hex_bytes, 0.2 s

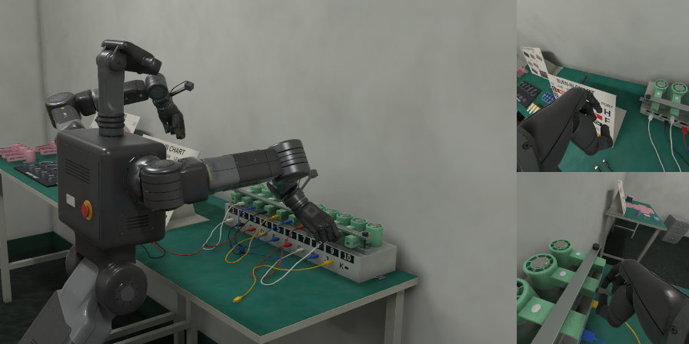R 221 676 1848, 37 90 23, 59 -4 -80, 3, tips 15 34 106, 19 58 109, 7 45 63, -10 43 56, -22 41 51. L -253 455 2232, 27 96 -11, -5 -10 -99, 13, tips 17 -27 107, 17 -67 108, 7 -43 74, -10 -40 66, -22 -40 59. Base. Camera 776, 0 25 97, 100 -1 0

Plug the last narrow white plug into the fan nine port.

7AC7F97CF83A7907D3EFB7FA7E380F7FB818803800800800800800800800800800800800800800800800DC0800800800800800800800800800800800800800800800800800800
